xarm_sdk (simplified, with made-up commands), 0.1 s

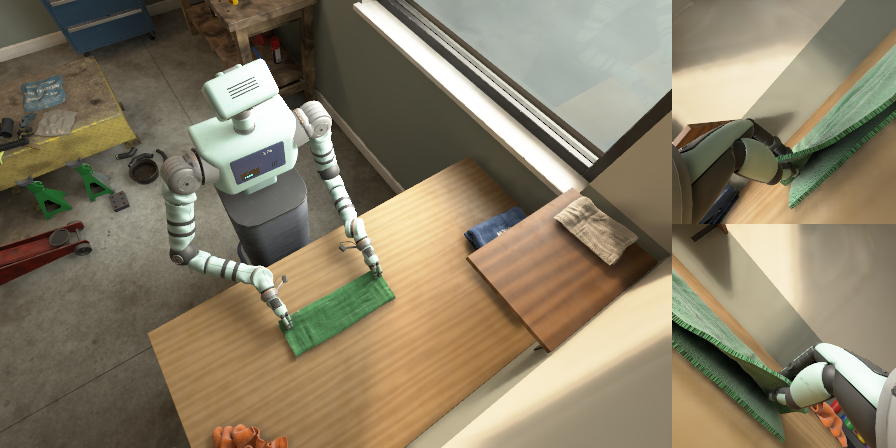R 527 -151 31, 64 0 -77, 77 0 64, 0, tips 13 31 105, 19 40 105, 7 42 106. L 527 230 29, 63 0 -77, -77 0 -63, 0, tips 13 -32 105, 19 -43 106, 4 -42 105. Base. Camera 855 -188 1342, -40 27 -88, 51 86 3
right.set_servo_cartesian([527.4, -150.5, 31.0, 139.9, 0.1, 89.8])
right.set_gripper_position(0)
right.move_thumb(12.7, 31.2, 105.0)
right.move_index(19.2, 40.2, 104.9)
right.move_middle(6.8, 42.0, 106.4)
left.set_servo_cartesian([526.8, 230.4, 28.9, -140.6, -0.1, -89.8])
left.set_gripper_position(0)
left.move_thumb(13.3, -31.6, 105.1)
left.move_index(19.1, -42.5, 105.6)
left.move_middle(4.1, -42.4, 105.4)
base.move(0.0, 0.0, 0.0)

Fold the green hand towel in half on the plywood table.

right.set_servo_cartesian([526.8, -150.5, 32.4, 140.4, -0.2, 89.8])
right.move_thumb(14.7, 51.2, 97.0)
right.move_index(16.2, 30.2, 99.9)
right.move_middle(4.0, 33.5, 101.8)
left.set_servo_cartesian([526.8, 230.5, 29.1, -140.7, 0.0, -89.8])
left.move_thumb(14.3, -51.6, 97.1)
left.move_index(16.1, -30.5, 100.6)
left.move_middle(4.1, -37.4, 102.4)
base.move(0.2, -0.2, 0.0)
